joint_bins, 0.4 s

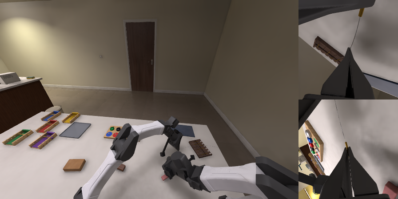R joints 50 -15 161 -17 99 -83, 316 -102 37, 61 49 -62, -48 -40 -78, 3. L joints 49 50 60 37 66 6, 376 -170 38, 3 -65 -76, 77 50 -40, 0. Camera -69 5 672, 87 5 -48, 5 -100 0

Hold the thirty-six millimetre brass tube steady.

128 128 128 128 128 129 6 128 128 128 132 128 128 0
